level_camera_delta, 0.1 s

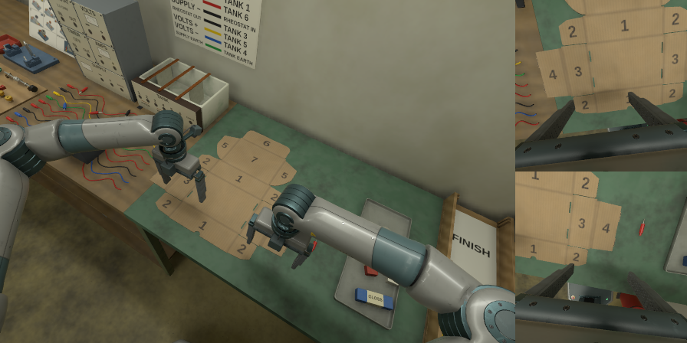R 112 714 264, -3 100 1, 89 3 -46, 128. L -162 731 464, 4 100 -2, 88 -4 -47, 128. Base. Camera 1687, 8 80 60, 100 -10 0

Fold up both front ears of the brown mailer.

R445525536500503501500 L475525494500502499500 B500500500
